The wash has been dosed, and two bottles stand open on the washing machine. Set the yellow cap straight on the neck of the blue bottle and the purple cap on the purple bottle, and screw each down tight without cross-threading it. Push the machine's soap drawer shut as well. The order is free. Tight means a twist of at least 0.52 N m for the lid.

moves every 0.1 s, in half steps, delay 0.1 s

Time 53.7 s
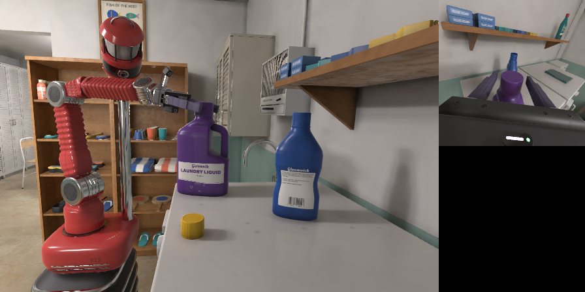C508 R494498433583521448447500415082

R500500500500500500460
R500498500500500500460
R500498500500500500460
hold
hold
R500498500500500500460
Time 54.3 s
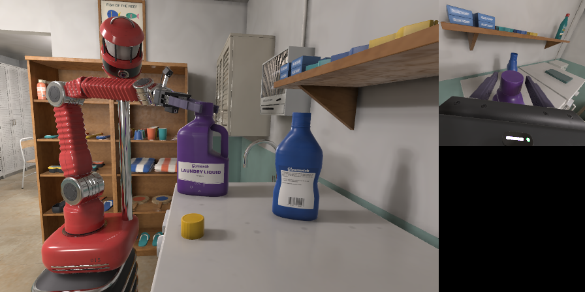C508 R494498433583521448447500415073

R500498500500500500460
R500498500500500500460
R500498500500500500490
R500498500500500500490
R500498500500500500490
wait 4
R500488500
R502482499
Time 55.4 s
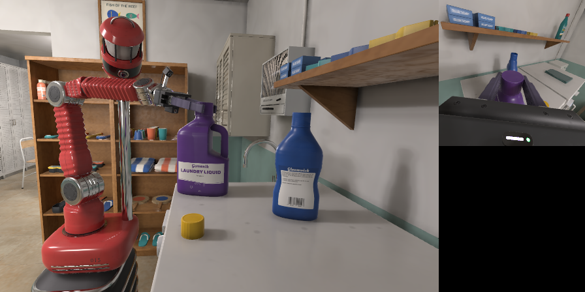C508 R494498433583521448447500415056

R507476501
R513474502499498498500
R523476501
R532474501498496496500
R544478502
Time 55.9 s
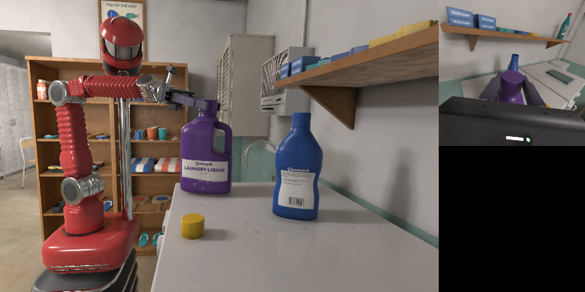C508 R498496433583522449447500415056

R553482501499496498500
R566490501499494498500
R573488502499492498500
R577488500499492498500
R577488500499492498500
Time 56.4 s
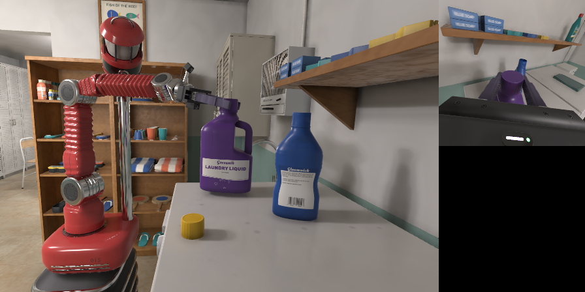C508 R515495433585522453452500412056

R577488500498492496500
R575488501498492496500
R574488499499492498500
R576488498499492498500
R577486500499492498500
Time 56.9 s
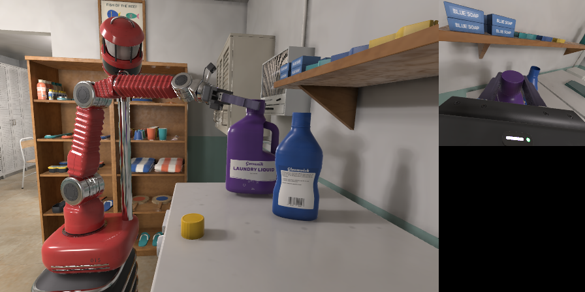C508 R536495433588522459458500409056

R578484497498490496500
R575486496501488497500
R573488493499488498500
R569486493498490496500
R562486492498490496500
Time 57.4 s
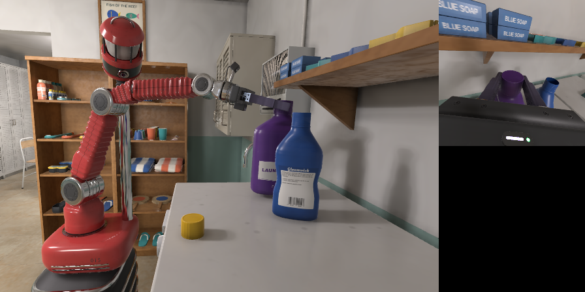C508 R559496431592522468467500406056

R552488495498490496500
R541490496499492498500
R530492497499494498500
R520494499
R509498500
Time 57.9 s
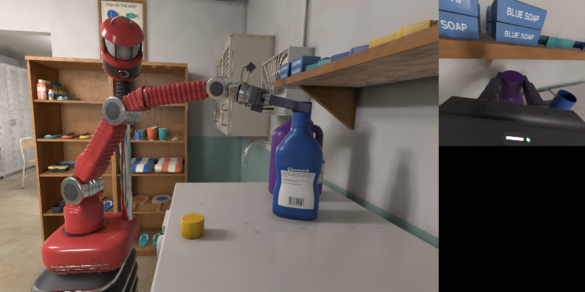C508 R569496430594522474473500404056

R503502501
R498504501
R498508501499498498532
R498506501
hold
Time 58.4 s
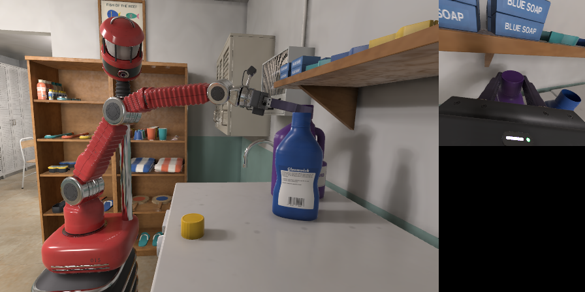C508 R570498430595520475474500403056

hold
hold
hold
hold
hold
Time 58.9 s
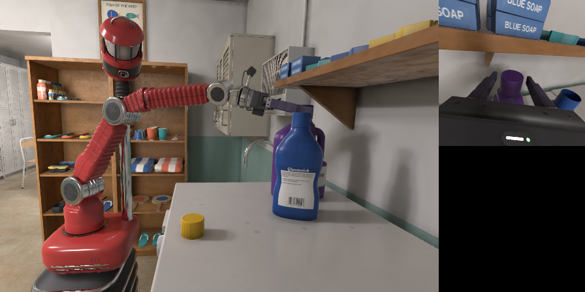C508 R570499430595520475474500403087

hold
hold
hold
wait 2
R479496507500500500496
R453494514
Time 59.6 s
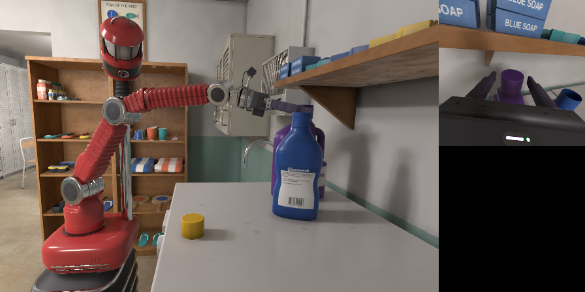C508 R570499430594521475474500403088

R426486514
R413492508501502502500
R415498480503502505500
R427510448503500510500
R440518425504500512500
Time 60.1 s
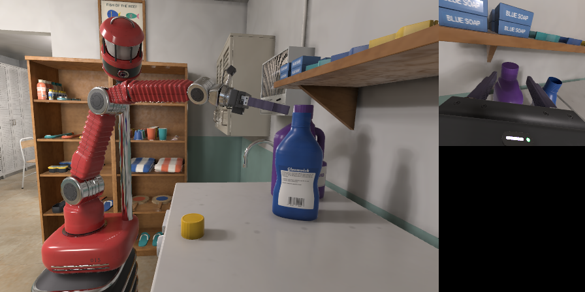C508 R552498431594521474473500404084

R445518418505502513500
R442518420503502514500
R435516428503502514500
R438514438504502512500
R451512447503502510500
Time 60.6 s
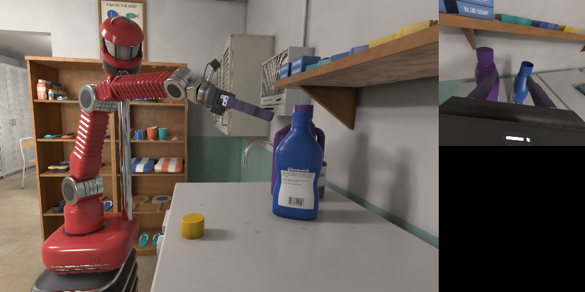C508 R534503409591533474472500404084

R478508459
R500504470500502504500
R508502485
hold
R501498502500500500500
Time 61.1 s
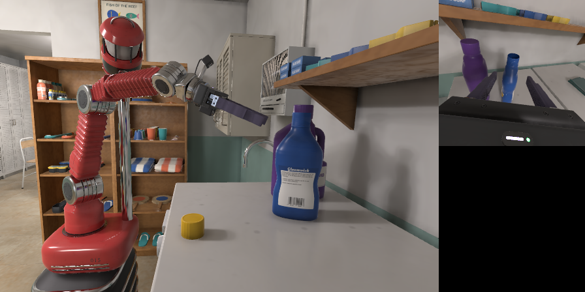C508 R530505401589537474471500404084

hold
R503496501
R520498494
R542498489
R560498484
R568496482
